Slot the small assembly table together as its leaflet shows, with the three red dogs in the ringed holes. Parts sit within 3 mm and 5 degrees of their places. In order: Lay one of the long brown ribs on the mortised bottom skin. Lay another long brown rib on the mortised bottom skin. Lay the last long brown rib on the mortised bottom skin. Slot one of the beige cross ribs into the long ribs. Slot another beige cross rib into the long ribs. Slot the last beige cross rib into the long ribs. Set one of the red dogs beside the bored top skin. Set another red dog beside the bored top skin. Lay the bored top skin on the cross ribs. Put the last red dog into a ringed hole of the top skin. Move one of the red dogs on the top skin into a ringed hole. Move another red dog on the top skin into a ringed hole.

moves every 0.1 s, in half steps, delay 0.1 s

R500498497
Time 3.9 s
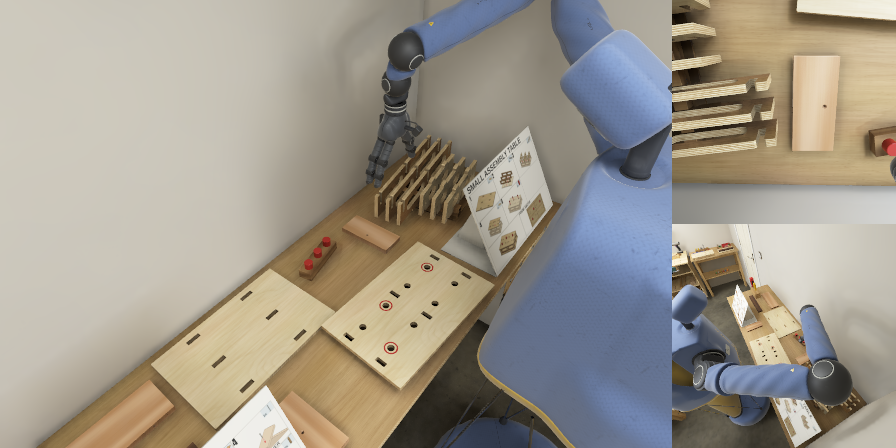C542 R526701541500600500431500427152t500408677i515590678m485590678e626582570

R500494497
R500484497e501490501
R500470497e500476503
R500458494e500466503
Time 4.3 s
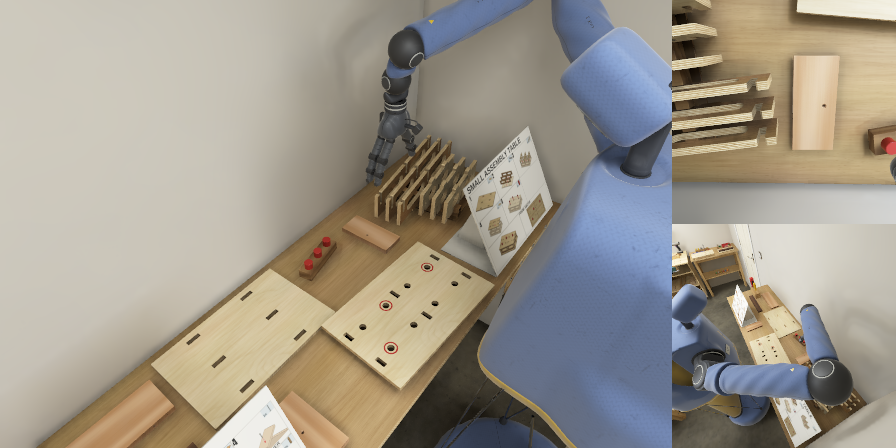C542 R526699541500600500431500427152t500408677i515590678m485590678e626581570

R500448494e504462501
R500448497e504462501
R500452497e503462503
R500454497e501462501
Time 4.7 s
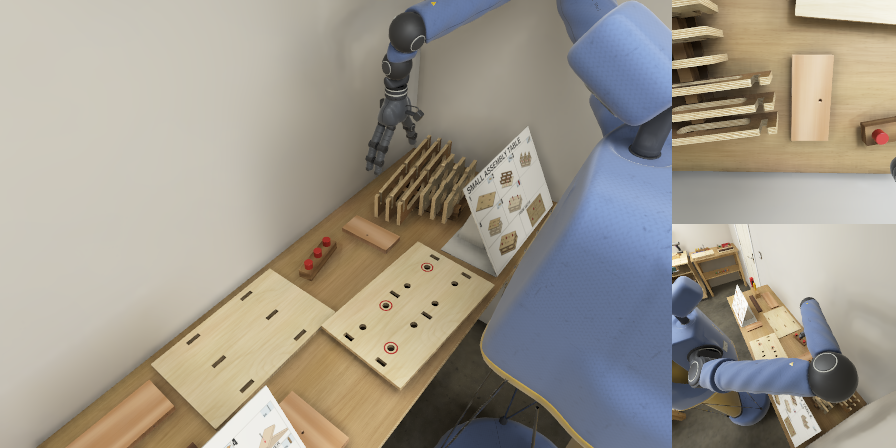C542 R526688541499600500431500427152t500408677i515590678m485590678e627571570

R500458497e501464501
R500460497e500466503
R501460496e500466503
R500460494e501466504
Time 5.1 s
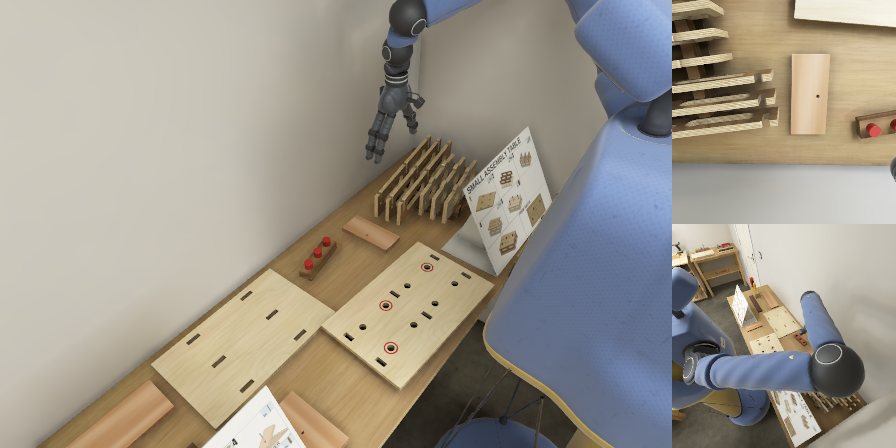C542 R526679541500600500431500427152t500408677i515590678m485590678e627562570

R499456496e503464503
R500456497e503464503
R500458497e503466503
R501460496e500468503
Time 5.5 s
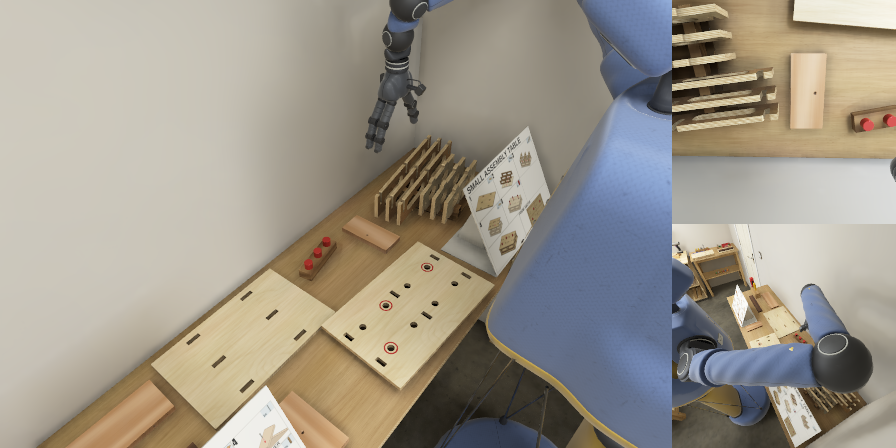C542 R526670541500600500431500427152t500408677i515590678m485590678e627553570

R501468496e499470504
R500482497e497482506
hold
hold
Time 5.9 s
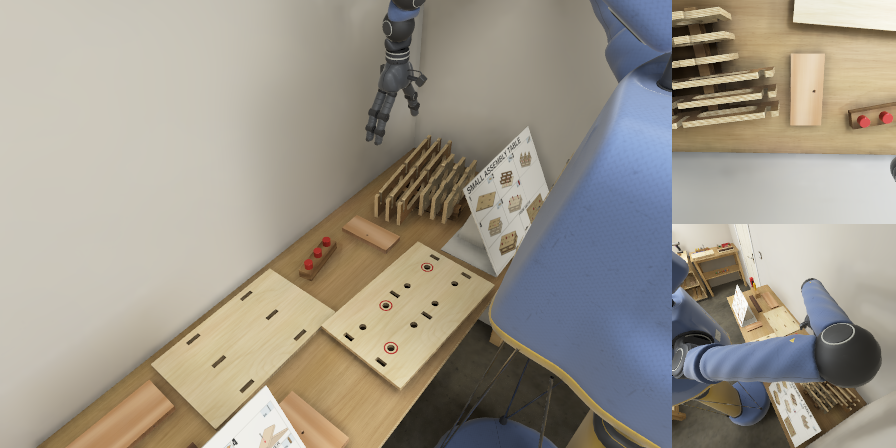C542 R526665541500600500431500427152t500408677i515590678m485590678e626546570

hold
hold
hold
B499503500
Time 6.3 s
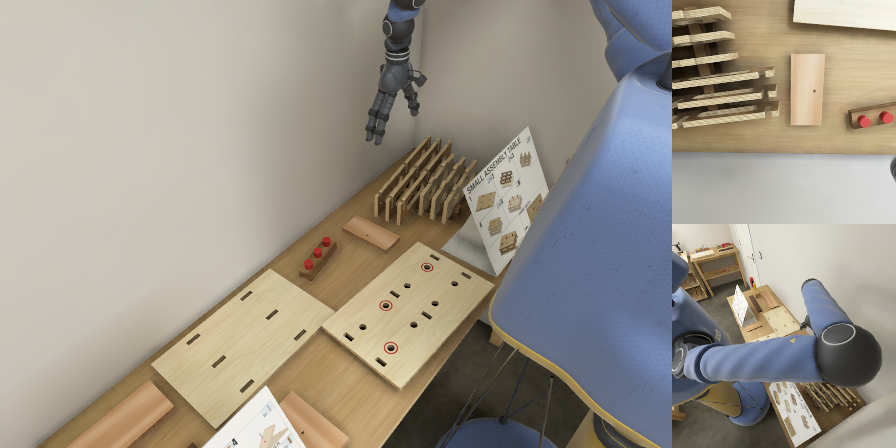C542 R526665541500600500431500427152t500408677i515590678m485590678e626546570

B496510499
R499496493 B492521498
B488532497
B484542495
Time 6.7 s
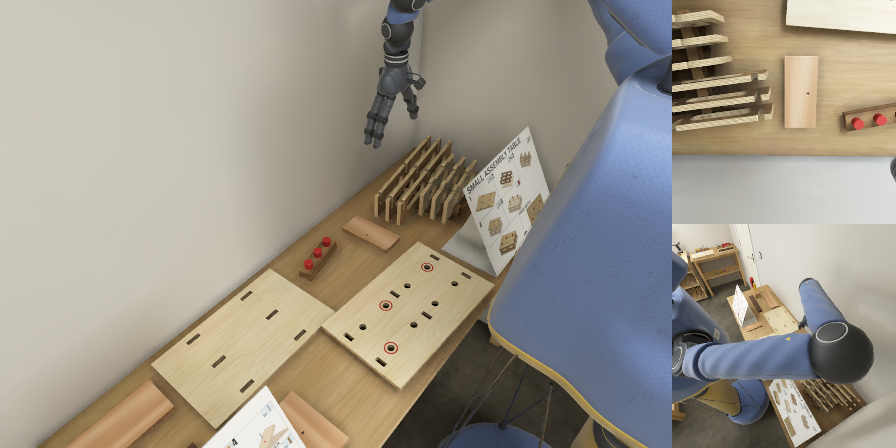C542 R525665536499600499431499428152t500408677i515590678m485590678e624546565

B481550495
B479555495
B478558494
B477559494
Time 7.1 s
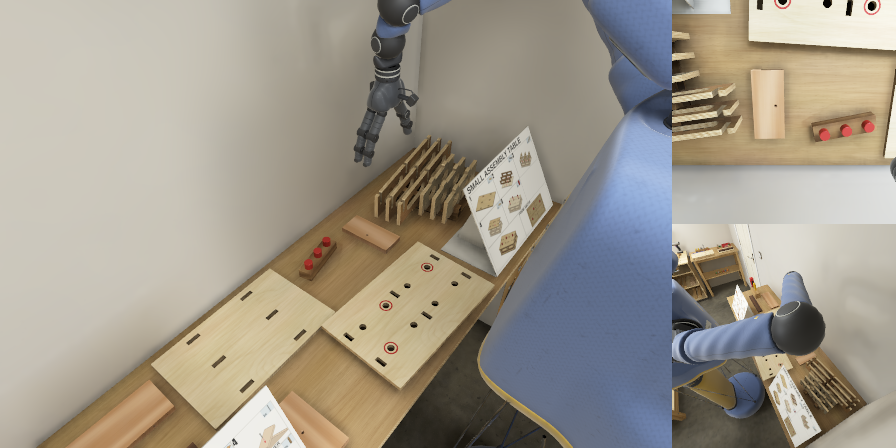C542 R516665510500600500430500429152t500408677i515590678m485590678e616546538

B477558494
B479555494
B482549495
B484541496
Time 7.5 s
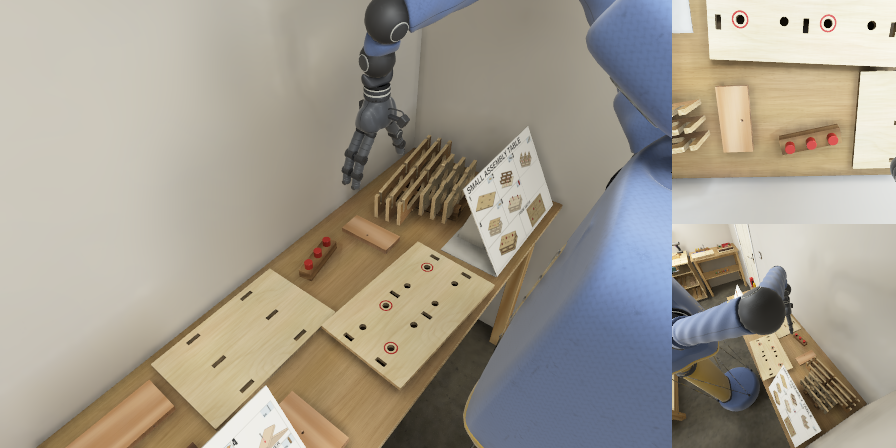C542 R510665491500600500428500430152t500408677i515590678m485590678e611546519

B488531497
B492521498
B496510499
hold
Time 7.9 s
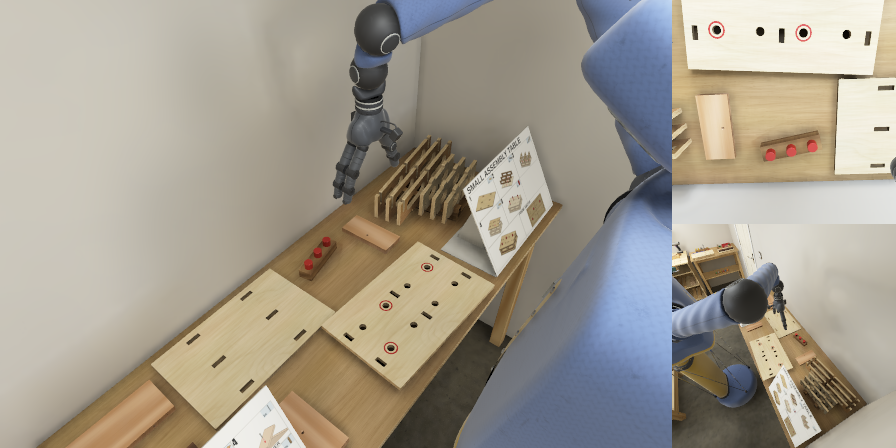C542 R505665480500600500428500431152t500408677i515590678m485590678e607546505

hold
hold
hold
R506502505500492500500t500502500i500498500m500498500
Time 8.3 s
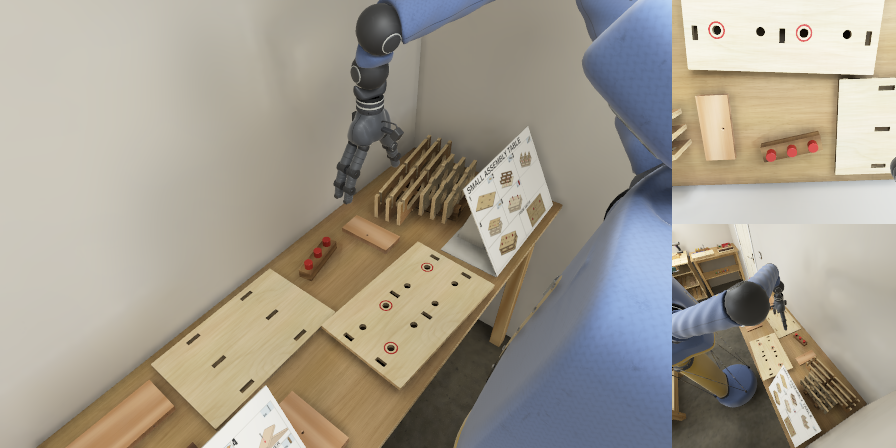C542 R506665481499600500428499431152t500408677i515590678m485590678e607546504

R516512526500484500500t500511500i500489500m500489500
R527522550500476500500t500512500i500488500m500488500
R535528565497470500500t500510499i500490499m500490499e540524513
R538532571497466500500t500508499i500490499m500490499e541524511
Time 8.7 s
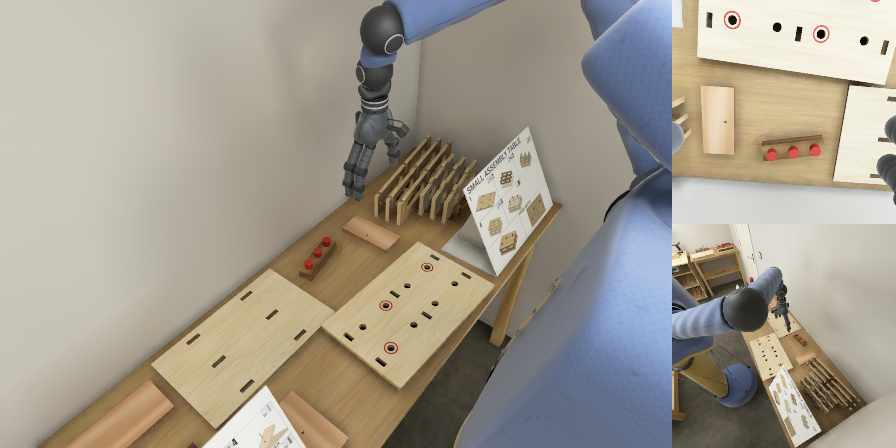C542 R510669488500600499439499421137t500420677i515579679m485579679e611549506

R537532568500464500500t500506500i500489500m500489500e539524512
R537532568500464500500t500506500i500488500m500488500e534524510
R536532570500464500500t500507500i500488500m500488500e533524509
R538532571500464500500t500507500i500488500m500488500e529524508
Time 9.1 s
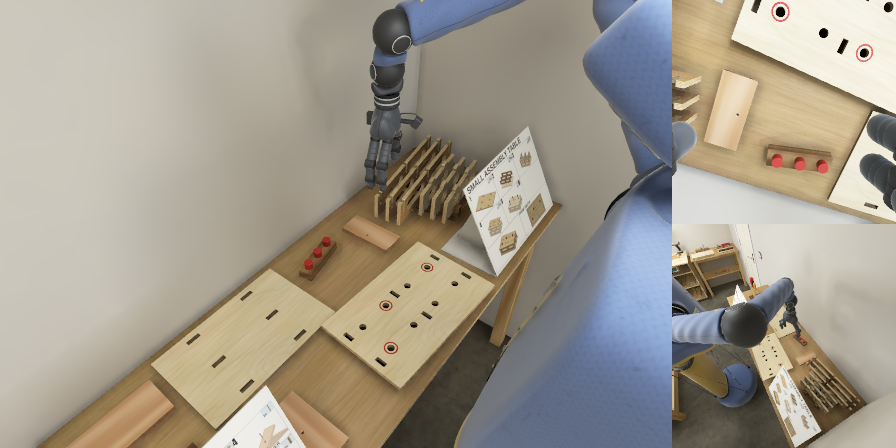C542 R519677505500600497463497407115t500428677i515565678m485565678e620553508

R538532571500464500500t500508500i500488500m500488500e530540515
R538532571500464500500t500508500i500488500m500488500e532554519
R538534571500464500500t500509500i500488500m500488500
R538532571500466500500t500509500i500488500m500488500
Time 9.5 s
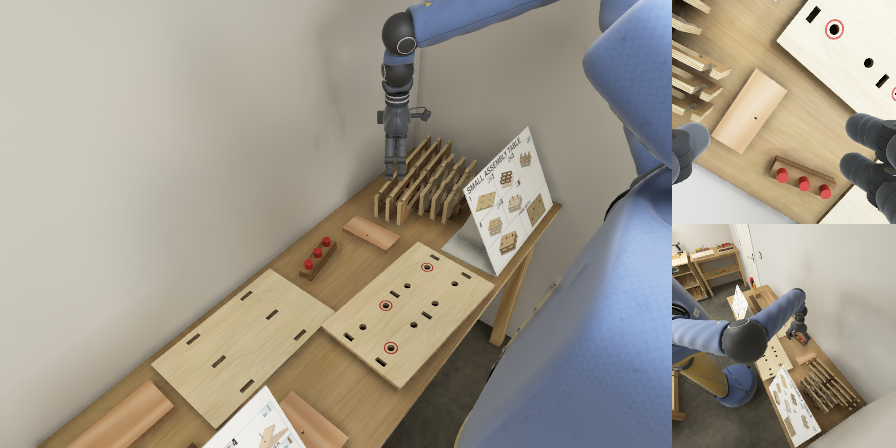C542 R528686524501600495493495400087t500439677i515548678m485548678e628563511

R536530570501464501500t500510500i500488500m500488500
R536530570501464501500t500509500i500488500m500488500e517540511
R538532571500464500500t500511500i500488500m500488500e510542512
R538534571500464500500t500512500i500488500m500488500
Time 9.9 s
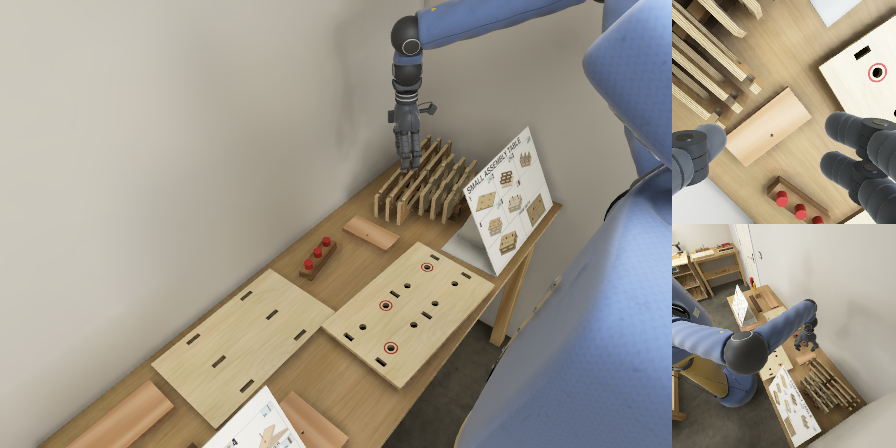C542 R537694541502600495521494402060t500451677i515534678m485534678e632570513

R538534571501464499500t500512500i500488500m500488500e503532508
R538530571501464499500t500512500i500488500m500488500e503546511
R538530571500464500500t500512500i500495500m500495500e497534509
R538532571500464500500t500513500i500495500m500495500e487526507
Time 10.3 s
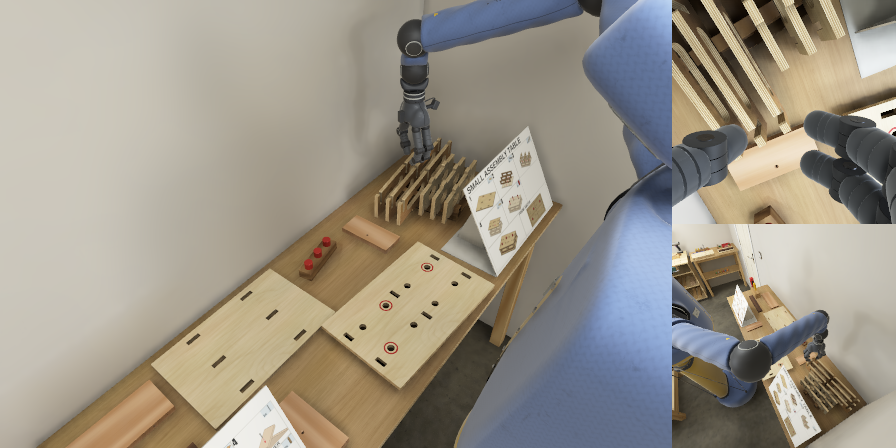C542 R544701555504600495544493410034t500465677i515521678m485521678e633575514

R536532570500464500500t500513500e492538509
R536532570500464500500t500503499i500496499m500496499e489538509
R538532571500464500500t500509496i500491497m500491497e478534509
R538532571500464500500t500503499i500498499m500498499e480542509
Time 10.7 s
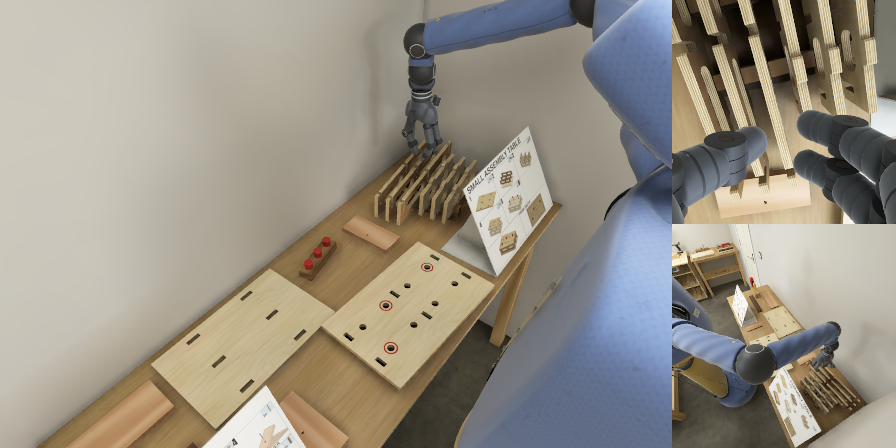C542 R553709572505600494567492426019t500476676i515517678m485517678e631582516

R535536568501466501500t500509498i500495499m500495499e473546511
R530554556503472500500t500513496i500492497m500492497e471554511
R521568536503480500500t500499502i500504502m500504502e473566511
R510562515503490500500
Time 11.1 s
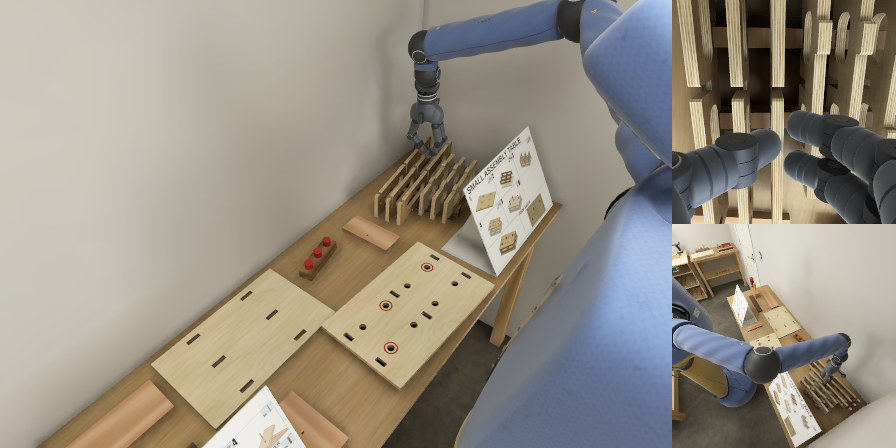C542 R560720586506600495582492444000t500489673i515510675m485510675e627590518

R503544503503496500500
R498520496
hold
Ri500501500m500501500
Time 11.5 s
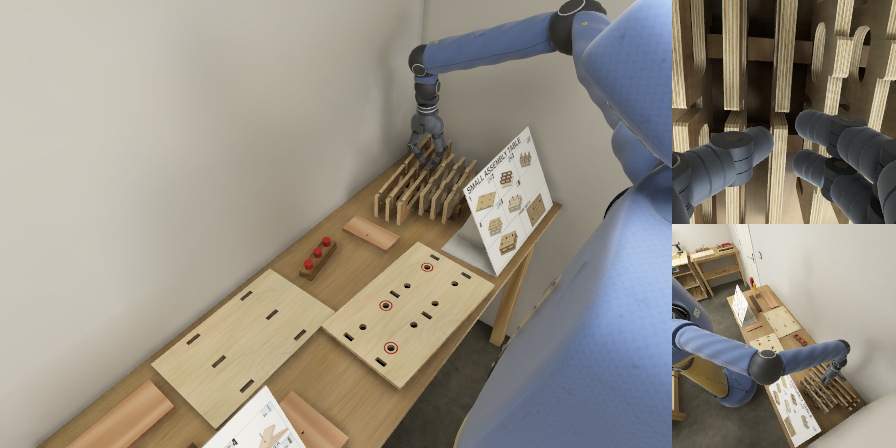C542 R561729588507600496584492447014t500481677i515517678m485517678e625598519

R500496497
hold
hold
R498494496
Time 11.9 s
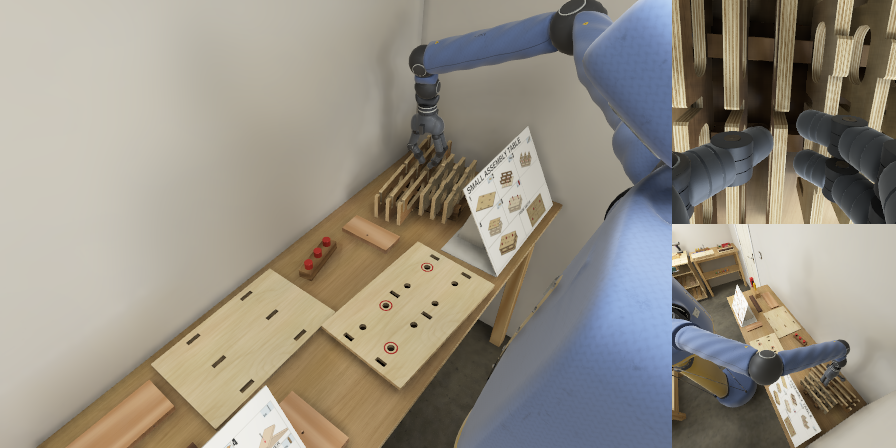C542 R561729588507600496584492447015t500481677i515518678m485518678e625598519

R498492493
hold
hold
hold
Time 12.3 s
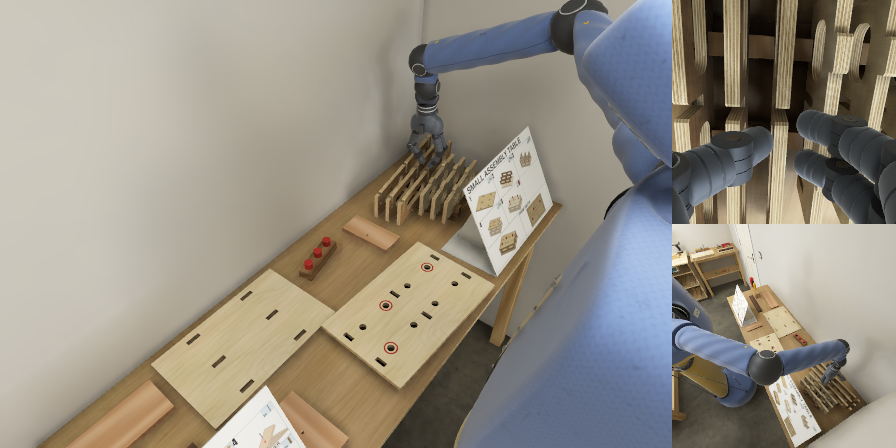C542 R561729588506600496584492447015t500481677i515518678m485518678e626597519

R503502503
R504508507
R503516503500502500500
R500522497e489534503
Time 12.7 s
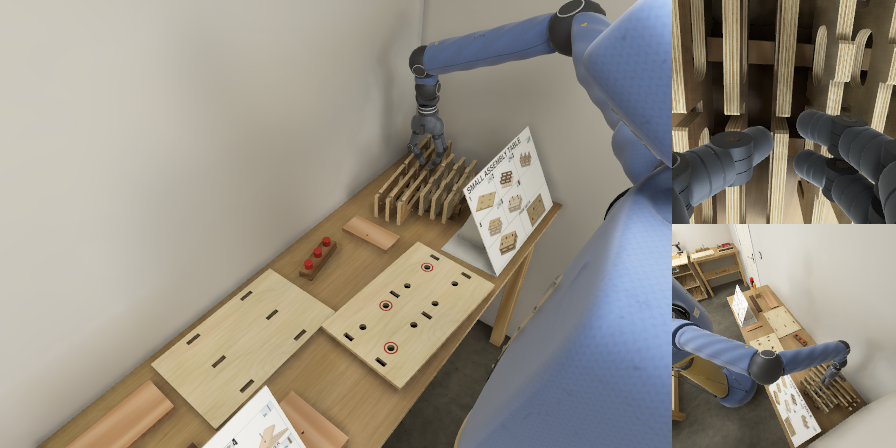C542 R561730589507600496584492446015t500481677i515518678m485518678e625598519

R501526496e492542503
R503528497e489538503
R500522497
R497512497
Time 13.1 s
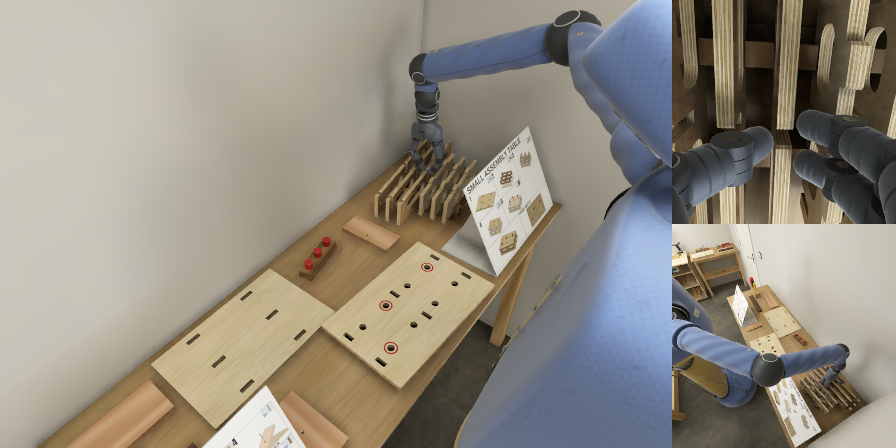C542 R562737589507600496584492446015t500481677i515518678m485518678e624604519

R497508497
R497508497
R497508497
R499508499
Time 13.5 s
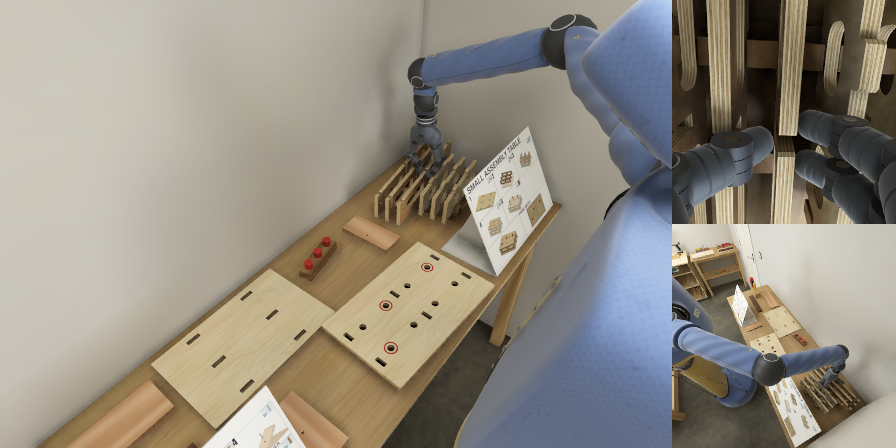C542 R561740589507600496584492446015t500481677i515518678m485518678e623606519

R500508497
R501508496
hold
R501504496t500498501
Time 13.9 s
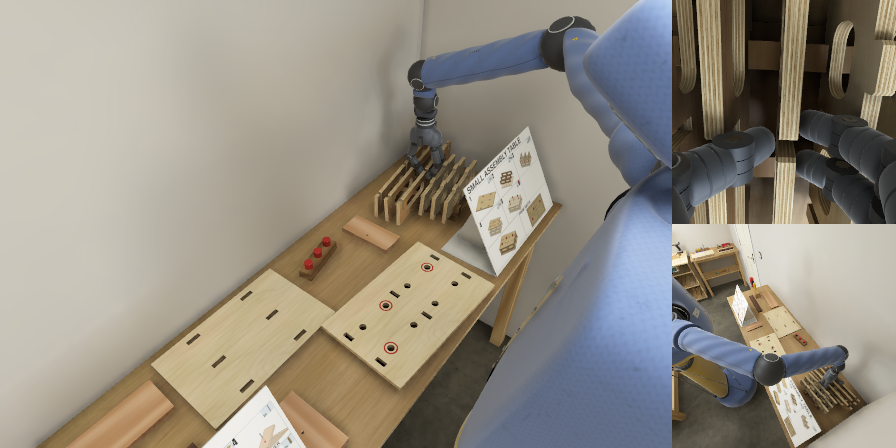C542 R561741589506600496584493446013t500482676i515518678m485518678e623608519

Rt500497501
hold
Rt500502501i500495500m500495500
Rt500503501i500494500m500494500
Rt500504501i500494500m500494500
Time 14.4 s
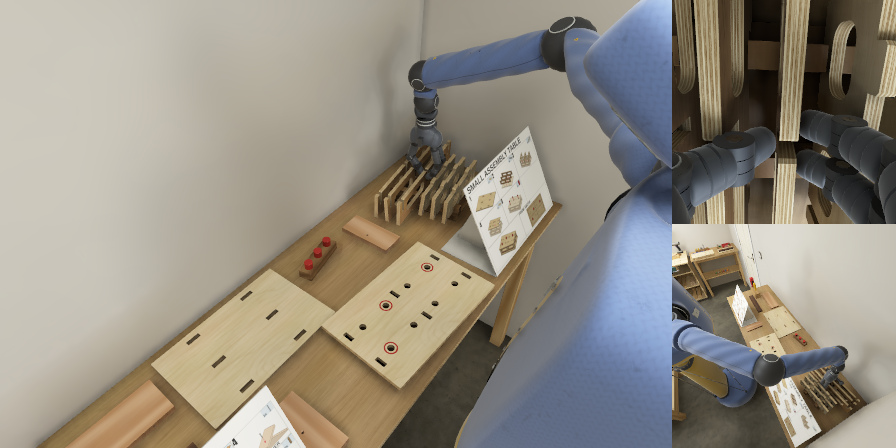C542 R561742589506600496584493446012t500483676i515517678m485518679e623608519

Rt500503498i500496498m500496498
Rt500513494i500489495m500489495
Rt500522488i500482491m500482491
R500494497t500523488i500482492m500482492
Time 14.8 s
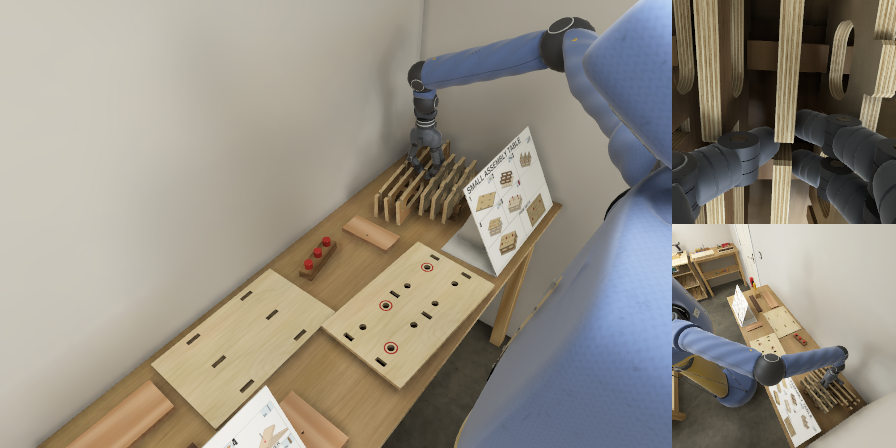C542 R561742589506600496584493446006t500486676i515514678m485514678e622608519

R500474497i500482492m500481492
R500448497t500523487i500481491m500481491
R498418496
R498398496t500523488
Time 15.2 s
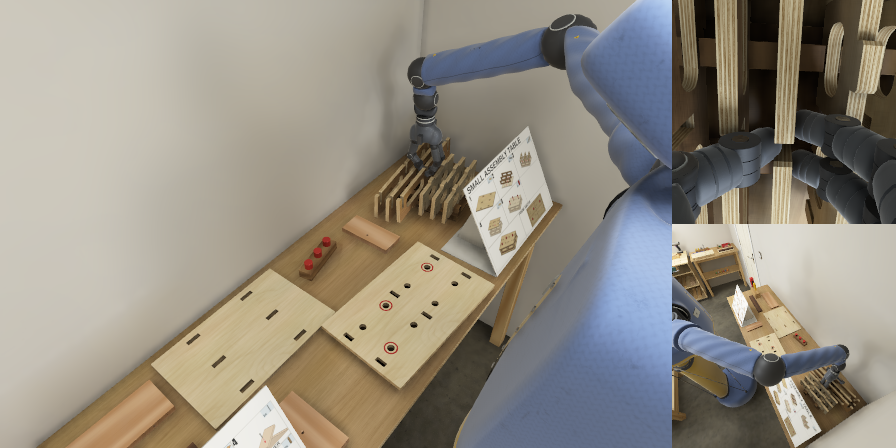C542 R561738590506600496584492446004t500487675i515513678m485514678e624605519

R498390493
R494394486
R473420458e494464497
R454450432499502499500e494476497
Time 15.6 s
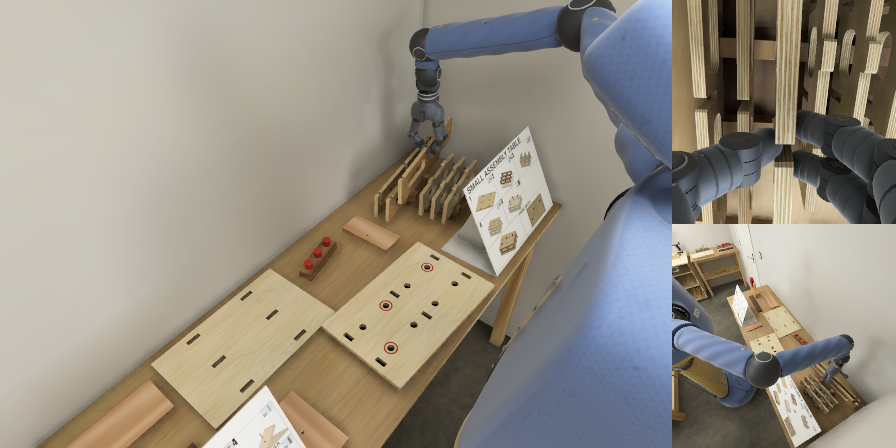C542 R559713587506600496584493446004t500487675i515513677m485514678e630592518

R441476417e493492499
R439490410500502500500e487502502
R439496407499504501500e487504502
R439496410e479502502
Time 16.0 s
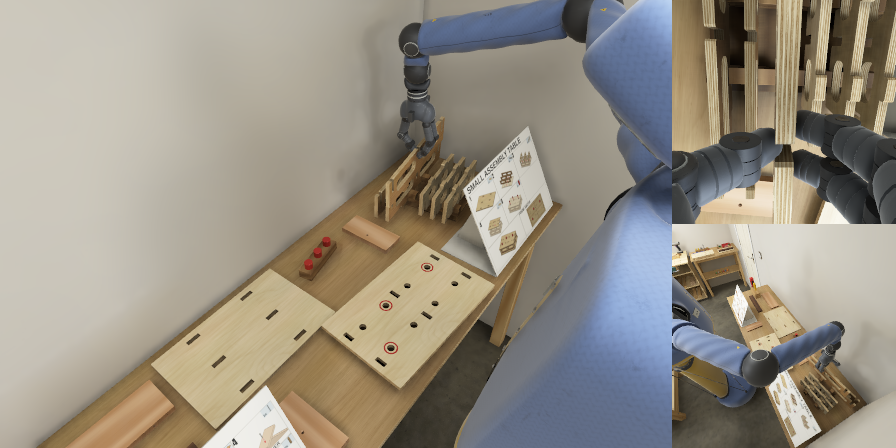C542 R548709572506600497583493445004t500487675i515513677m485514678e630590517

R439496407497504500500
R438496409
R438496409499502501500e459482500
R441498408499504501500e455476499
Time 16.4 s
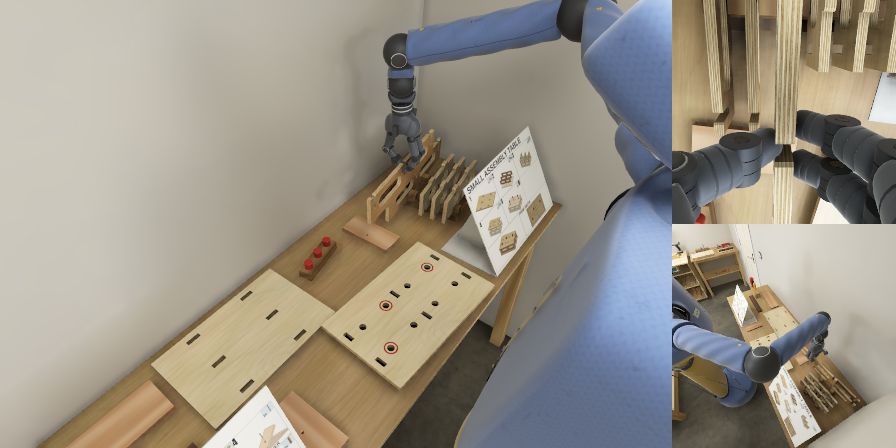C542 R533710550506600496581493442004t500487675i515513677m485514678e624588518

R438494409e456490500
R441496408499502501500
R439496410499502501500
R439496410499504501500
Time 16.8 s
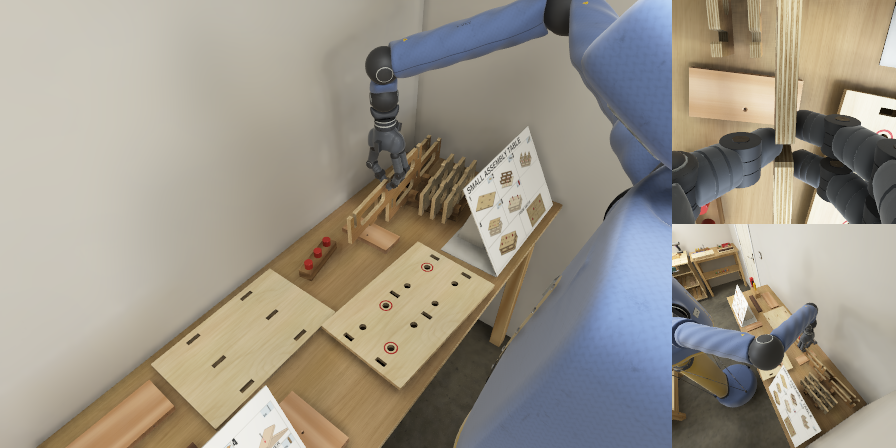C542 R521709532505600496580493441004t500487675i515513677m485514678e617586517

R439496410e446506499
R438496409499502501500e440502496
R438496409499504501500e439502495
R441496408
